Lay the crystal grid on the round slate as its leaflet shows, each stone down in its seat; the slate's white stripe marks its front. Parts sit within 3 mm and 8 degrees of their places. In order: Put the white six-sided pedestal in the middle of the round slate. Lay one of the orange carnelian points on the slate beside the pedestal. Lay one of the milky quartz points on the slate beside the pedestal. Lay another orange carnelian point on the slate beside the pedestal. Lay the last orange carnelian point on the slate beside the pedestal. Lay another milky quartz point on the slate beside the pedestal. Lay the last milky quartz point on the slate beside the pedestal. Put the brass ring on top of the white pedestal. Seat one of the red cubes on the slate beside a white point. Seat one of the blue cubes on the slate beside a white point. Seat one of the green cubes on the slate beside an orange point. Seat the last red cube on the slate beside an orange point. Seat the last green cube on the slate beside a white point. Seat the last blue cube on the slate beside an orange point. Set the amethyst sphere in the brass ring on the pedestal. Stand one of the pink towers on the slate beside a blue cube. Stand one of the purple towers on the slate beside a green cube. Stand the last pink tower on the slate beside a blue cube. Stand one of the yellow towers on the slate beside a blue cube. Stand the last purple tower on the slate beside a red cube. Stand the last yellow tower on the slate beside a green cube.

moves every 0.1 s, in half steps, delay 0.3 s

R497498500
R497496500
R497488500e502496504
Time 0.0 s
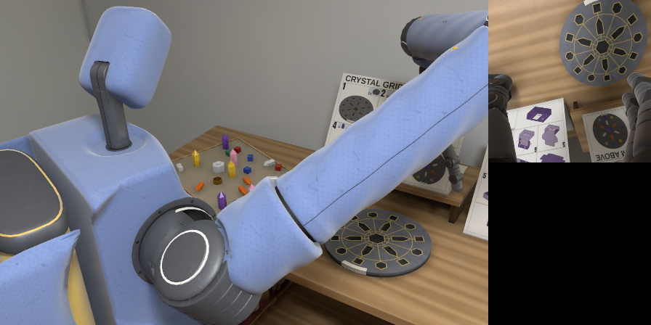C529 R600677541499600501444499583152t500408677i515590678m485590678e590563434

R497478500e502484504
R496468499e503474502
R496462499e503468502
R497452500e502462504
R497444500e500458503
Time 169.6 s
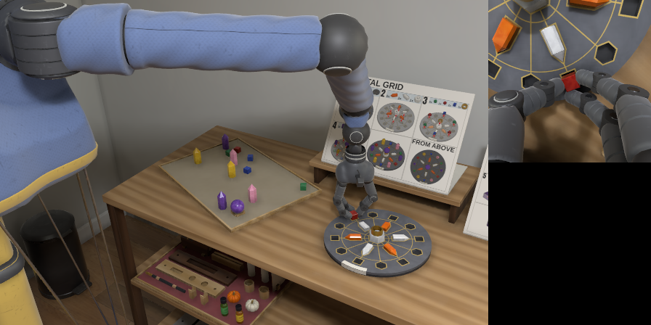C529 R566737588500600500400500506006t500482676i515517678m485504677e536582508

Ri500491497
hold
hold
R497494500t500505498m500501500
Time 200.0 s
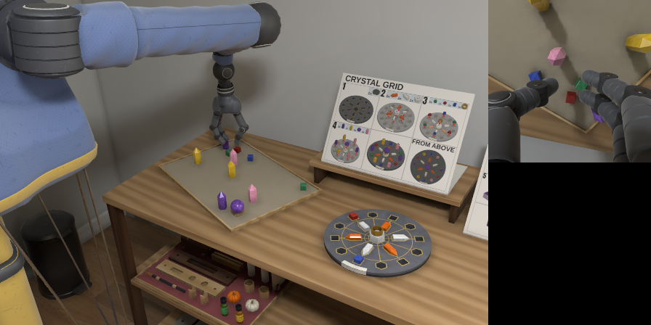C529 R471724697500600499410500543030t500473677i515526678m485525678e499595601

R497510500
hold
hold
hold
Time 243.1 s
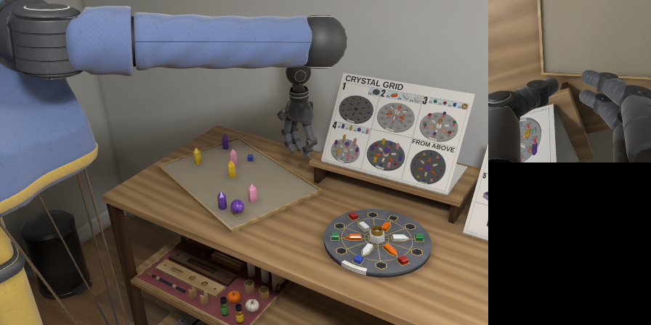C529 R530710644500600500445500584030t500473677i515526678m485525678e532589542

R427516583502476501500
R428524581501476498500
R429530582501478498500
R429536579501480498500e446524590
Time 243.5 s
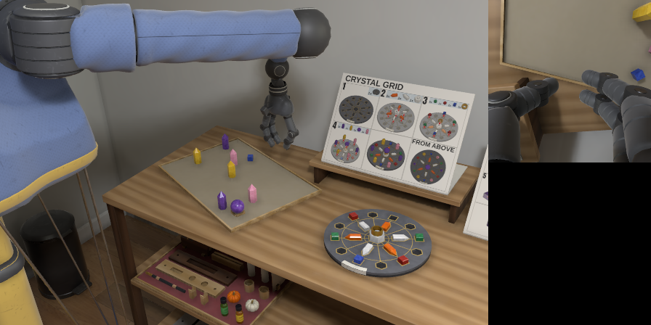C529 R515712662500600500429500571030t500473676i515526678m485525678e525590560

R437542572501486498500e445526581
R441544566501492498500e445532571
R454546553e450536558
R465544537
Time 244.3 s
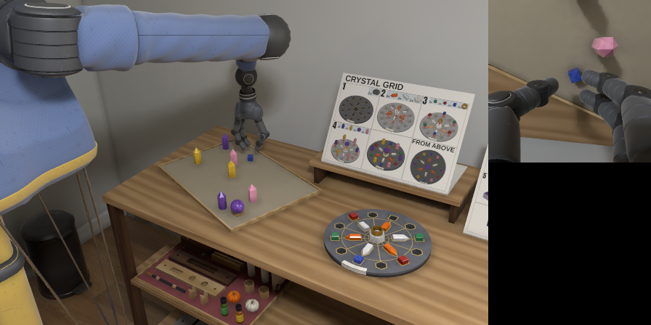C529 R490729691500600499417500555030t500473676i515526678m485525678e505601592

hold
hold
R497498500
R497504500
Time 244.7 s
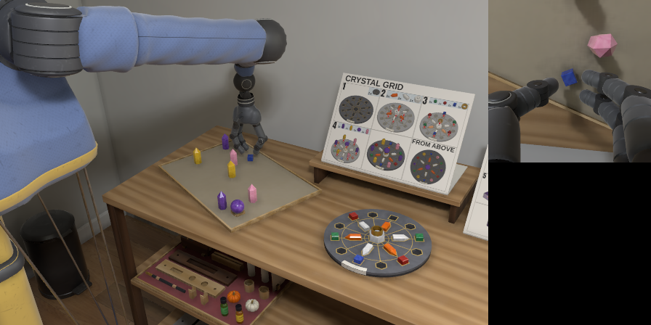C529 R489733692500600500417500555030t500473676i515526678m485525678e503604593

R499510502500502500500
R500516500
R499516502
R497516500
R497512500
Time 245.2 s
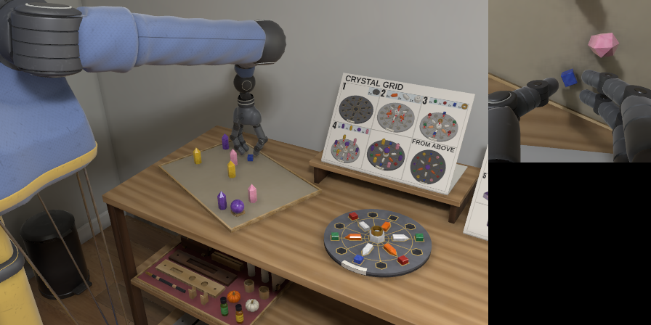C529 R489734692500600500417500556030t500473676i515526678m485525678e503605594

R497506500
hold
hold
Rt500504500i500495500m500495500
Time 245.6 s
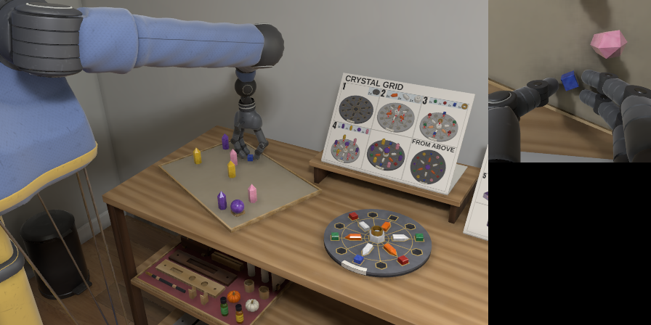C529 R490738692500600500417500556030t500473676i515526678m485525678e502607594

Rt500505500i500494500m500494500
Ri500494500
Rt500505500i500494500m500494500
Rt500505500i500494500m500494500
Rt500505500i500494500m500494500
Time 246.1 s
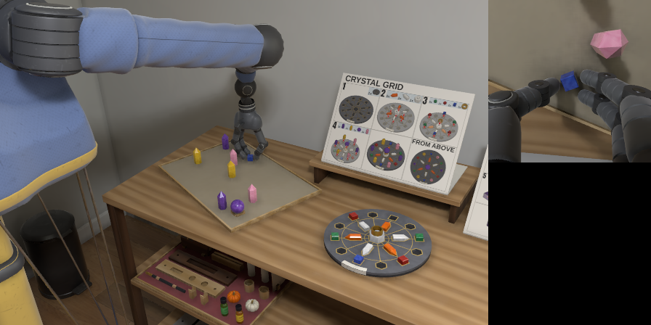C529 R490738692500600500417500556024t500476676i515522678m485522678e502607594

Rt500499500i500499499m500494499
Rt500499500m500494500
Rm500495500
Rm500495500
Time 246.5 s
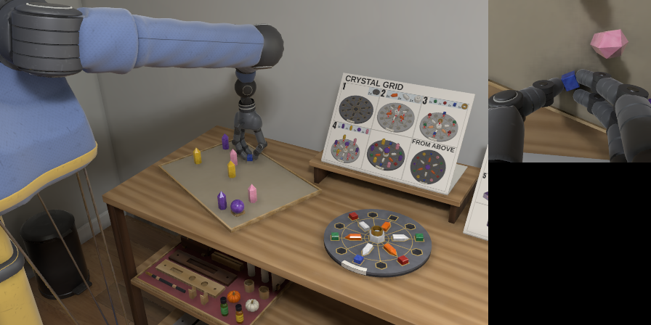C529 R490738692500600500417500556013t500481677i515517679m485516678e502607594

Rt500503499i500498499m500499499
Rt500506498i500496499m500498498
Rt500508497i500494498m500497498
Ri500493498
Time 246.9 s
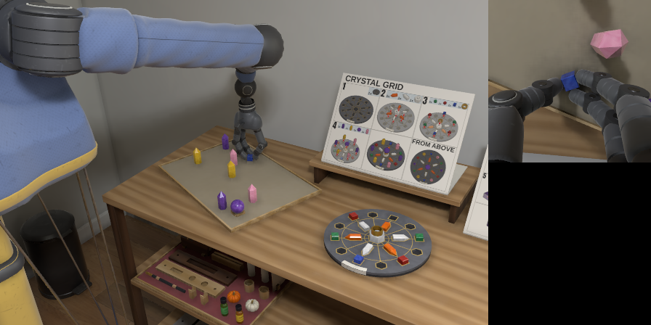C529 R490738692500600500417500556012t500479677i515518678m485509678e502607594

Rt500506498m500497499
Ri500492497
hold
Ri500491497
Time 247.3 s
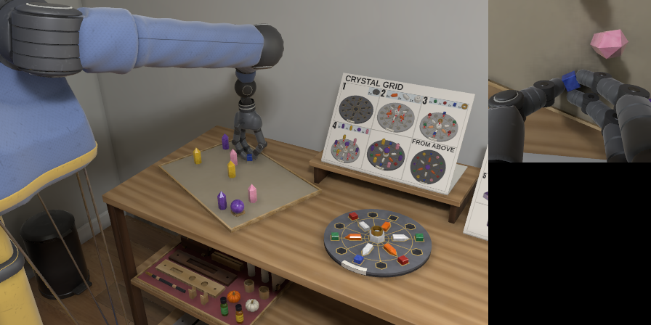C529 R490738692500600500417500556007t500482676i515518678m485507676e502607594

hold
hold
R498488499
R500476497
R504458491
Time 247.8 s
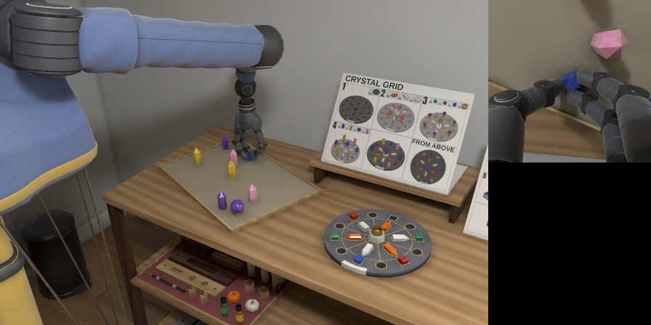C529 R490738692500600500417500556007t500482676i515517678m485506676e502607594

R511444478
R527432460500492500500
R538430441499482502500e550452445
R551432428499472502500e555446436
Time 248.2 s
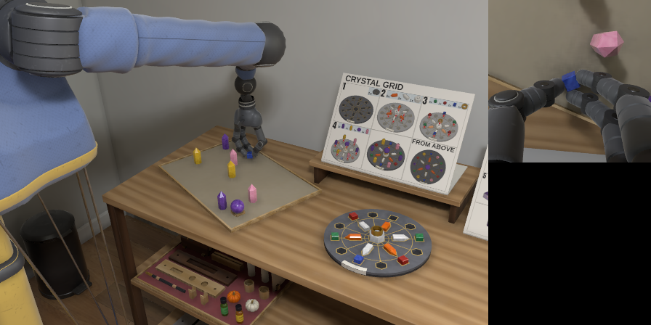C529 R490734692500600500417500556007t500482676i515517678m485506676e504605593

R554440420499462502500e554446430
R559450417499454502500e550450425
R561456414499448502500
R564464413497444500500
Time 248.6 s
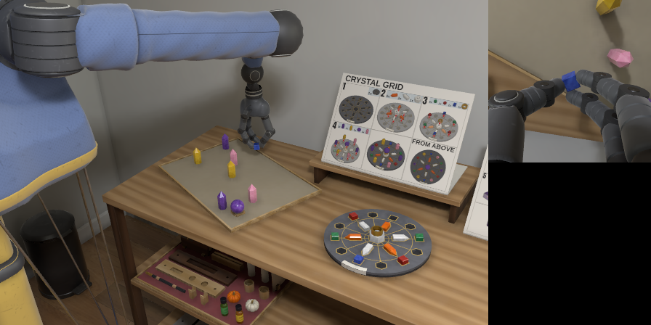C529 R498720680500600501411500546007t500482676i515517678m485506676e515594580

R565474412497440500500
R564482410497436500500
R566486407499434502500e529464427
R568490408499432502500
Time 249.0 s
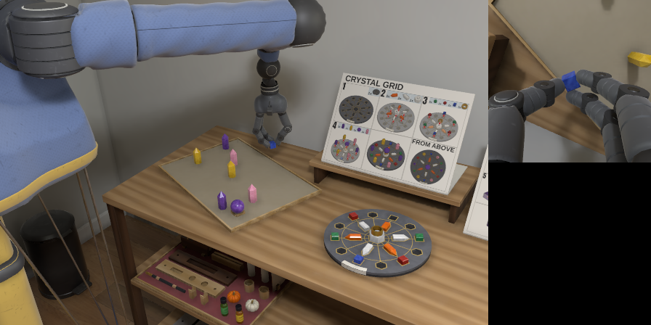C529 R512711662500600501401500510007t500482676i515517678m485506676e525584563

R567494410499430502500
R563498408499428502500
R565498409499428502500
R566500407500426500500e512474430
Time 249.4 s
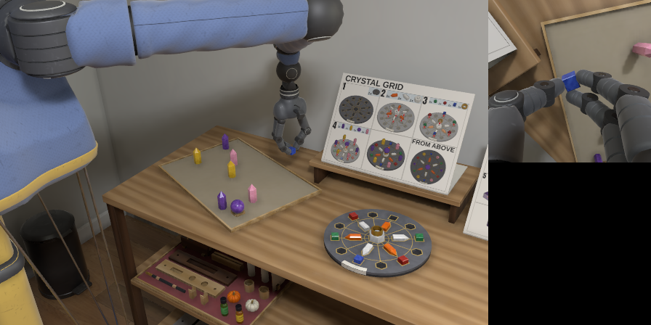C529 R526709643500600501407500463007t500482676i515517678m485506676e532575545

R565502409500426500500e509470437
R564504410500428500500
R568506411498430499500
R575510416498432499500e506512438
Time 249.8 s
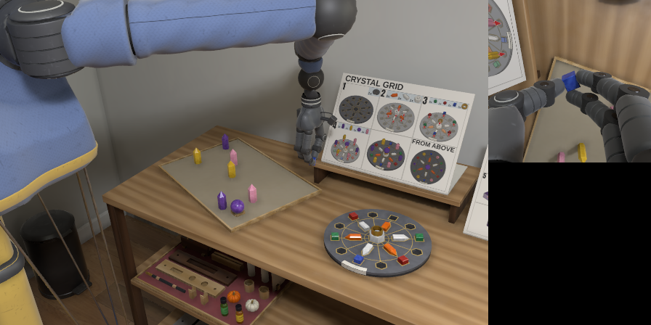C529 R541709623499600500439500420007t500482676i515517678m485506676e535570528

R576518424500436500500e503526445
R582526429500440500500e502532457
R585528439500446500500e502534474
R589534447500452500500
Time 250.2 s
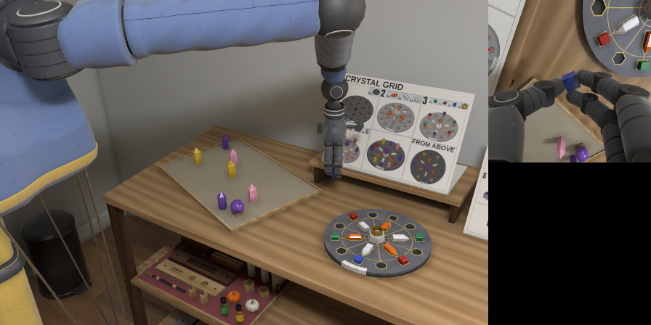C529 R554711607500600500481500402007t500482676i515517678m485506676e537567515

R586544454498458499500e498544509
R583546462500470497500e499554514
R575548469501482498500
R559546477501490498500
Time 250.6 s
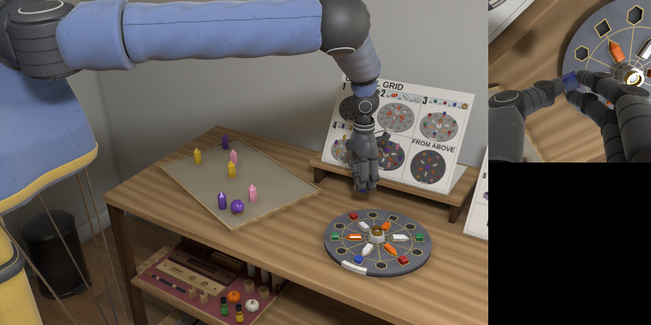C529 R572717593499600500523500403007t500482676i515517678m485506676e537572508

R543540485
R522530494
R507518498
R498506499
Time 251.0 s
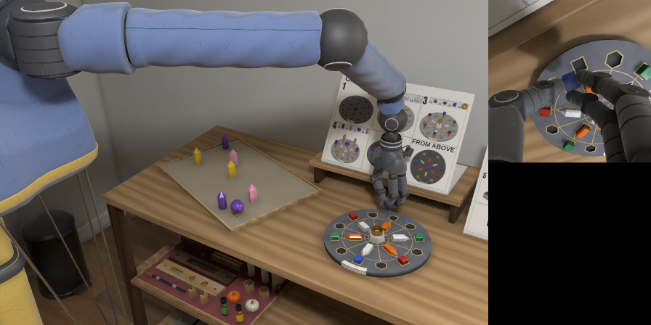C529 R591729584499600500542500409007t500482676i515517678m485506676e536581511

hold
hold
hold
R496498499t500505499i500491497m500498499
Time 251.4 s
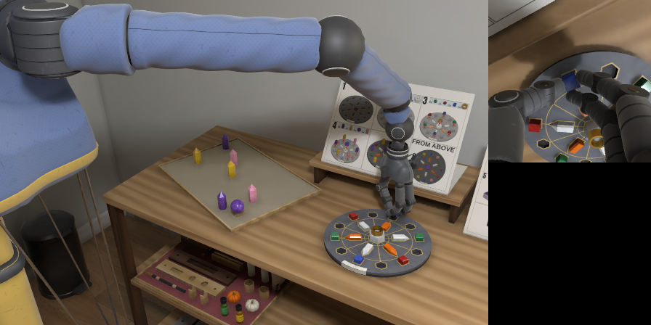C529 R595734583499600500543500409007t500482676i515517678m485506676e536585514

R494502498501502498500
R495504496
R495506496
R496504499
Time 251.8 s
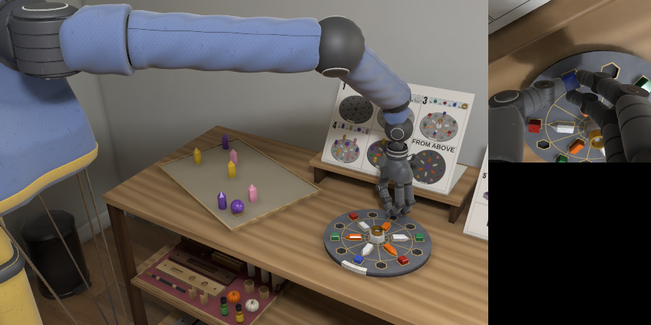C529 R594735583500600500542500409007t500482676i515517678m485505676e536585514

R496504499
R497502500
R497502500
R497500500
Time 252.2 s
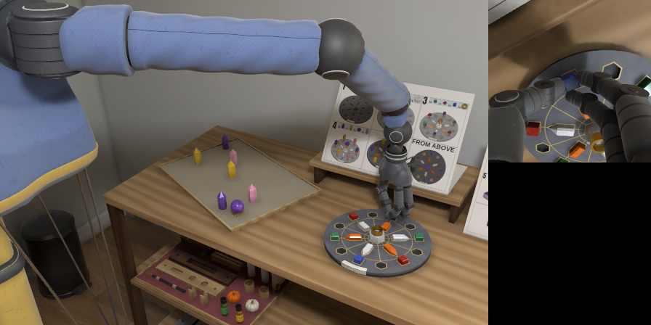C529 R594737583500600500542500409006t500482677i515517678m485505676e536586513

R497498500
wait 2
R498500499t500503499i500495499m500499500
Rt500499500i500499500m500499500
Rt500498500i500501500m500502500
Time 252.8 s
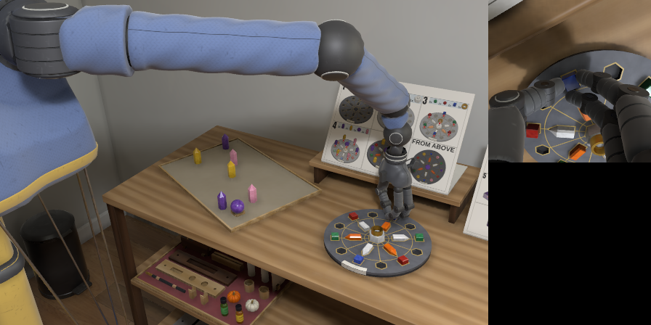C529 R594738583500600500542500409006t500482677i515517678m485505676e536587513

Rt500497500i500503500m500503500
Rt500496500i500504500m500505500
Rt500492500i500508500m500513501
R496498499t500491501i500509500m500514502
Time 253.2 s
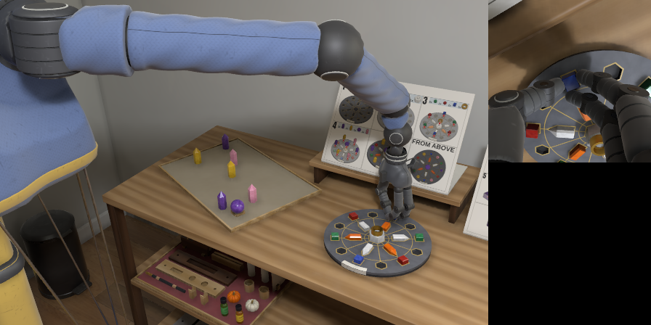C529 R594738583500600500542500409007t500482676i515518678m485505676e536587514

Rt500491501i500509500m500512502
Rt500493501m500507501
Rt500495501i500499500m500507501
Ri500496500m500508502
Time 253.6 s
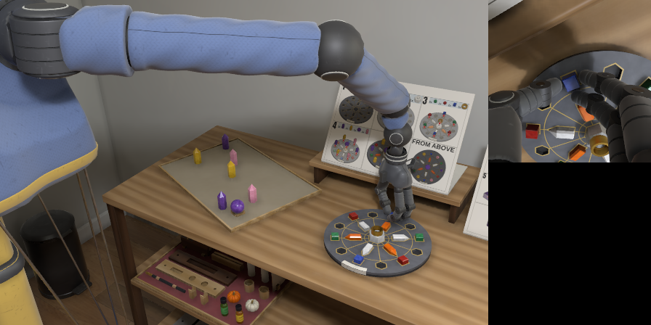C529 R594738583500600500542500409021t500477676i515523678m485516677e536587513

R497496498i500495500m500508502
R497494498m500509503
Rt500502500
Rt500504500m500508503
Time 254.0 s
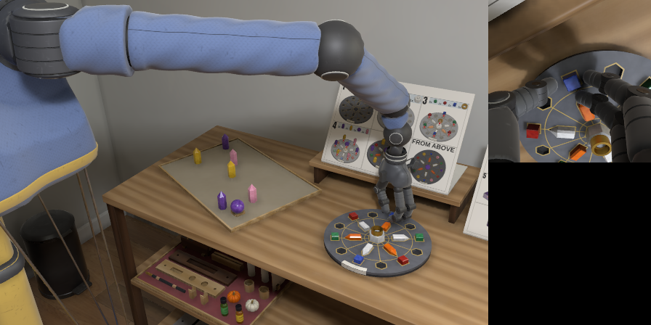C529 R594738583500600500542500409029t500471676i515527678m485519676e536587513

Rt500505500m500499500
R497496500m500498499
R497492500m500497499
R497482500
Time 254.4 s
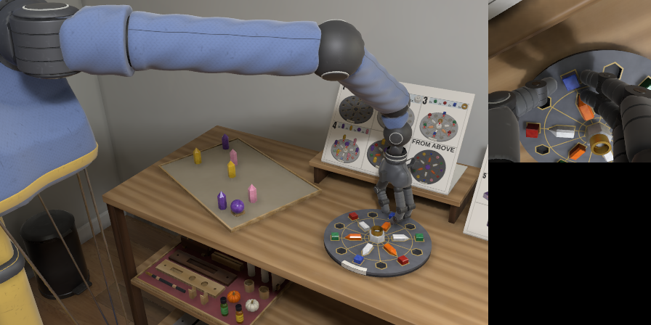C529 R594738583500600500542500409031t500472677i515523678m485527679e536586513

R492466501
R480448500m500499500
R459436502t500492500i500508501m500507500
R434430506500502500500t500485500i500515501m500514500
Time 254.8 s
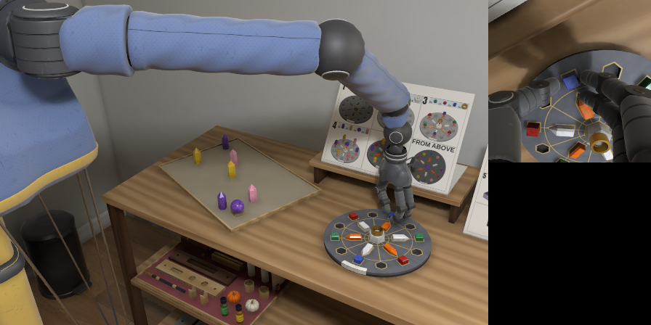C529 R594736583500600500542500409026t500475677i515523678m485525678e536586513

R412434507500504500500i500514500
R400440511499506502500
R392450515499508502500
R388458517499508502500e502484484
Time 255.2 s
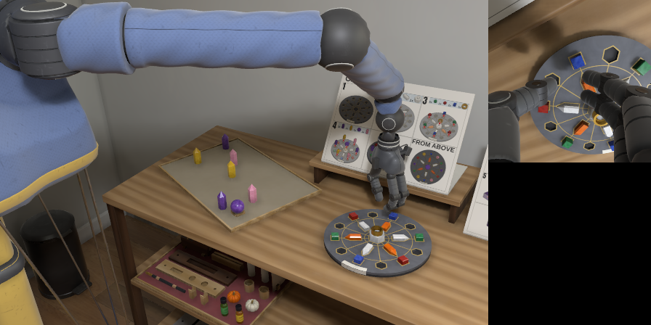C529 R586724583501600501541500409039t500468677i515530678m485530678e536578504

R389468520499510502500e502488494
R385476524499514502500e504496505
R384482529498514503500e503502517
R383486530499514504500e502504521
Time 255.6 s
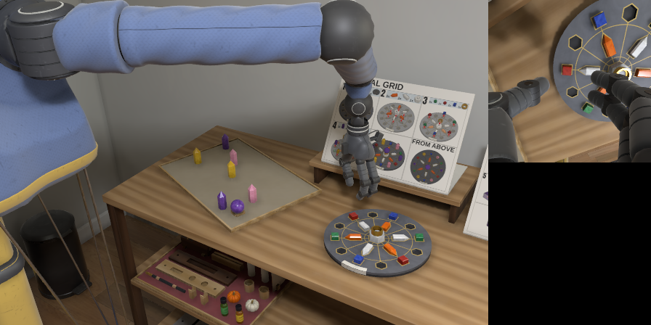C529 R565714586502600500536500407055t500460677i515538678m485538678e536572496

R386488530500514503500
R386488530499514502500
R385490527499512502500
R385490527500512500500
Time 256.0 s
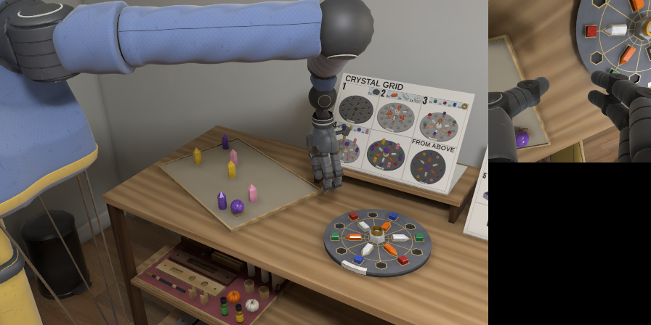C529 R541710592501600500527500404056t500460677i515538678m485538678e536571497

R385496524500512500500e501508546
R384504526499510502500e501510556
R387512526500508503500e498518560
R388524524500508500500
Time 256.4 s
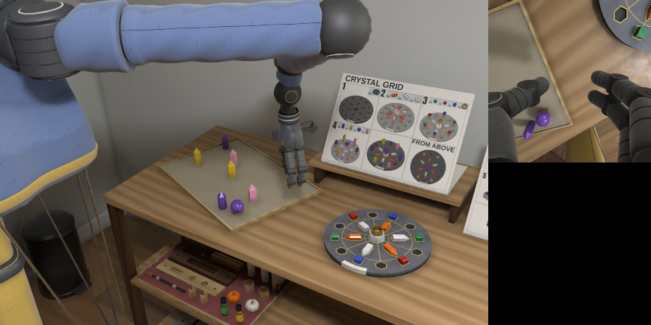C529 R518708598501600500517500401056t500460677i515538678m485538678e537572504

R395534522500506500500
R403544520499504502500
R421550516
R444548511502502501500
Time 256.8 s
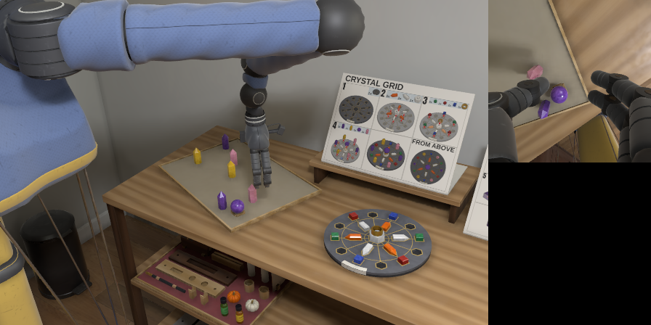C529 R494711603501600500510500401056t500460677i515538678m485538678e536576519

R466540505
R482528501
R492516501
Re500500500
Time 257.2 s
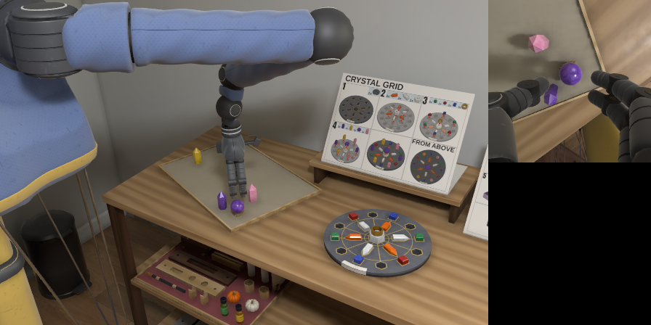C529 R477721607500600499508499400056t500460677i515538678m485538678e534585531

hold
hold
hold
R502506497
